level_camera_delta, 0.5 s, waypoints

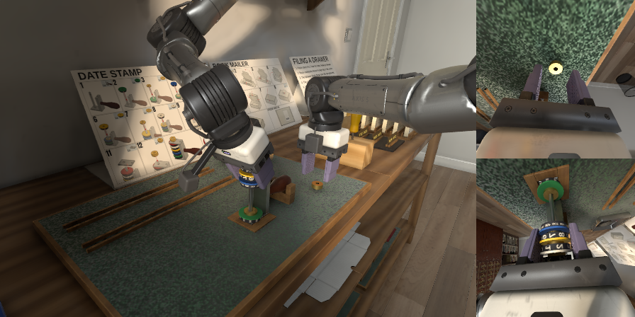R 29 221 483, 36 84 41, -75 0 66, 46. L 186 274 610, 0 100 0, 72 0 -70, 45. Base. Camera 1157, 0 37 93, 100 -1 0

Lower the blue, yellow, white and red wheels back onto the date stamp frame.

R499516500500499499492 L500500500501500499500 B500500500
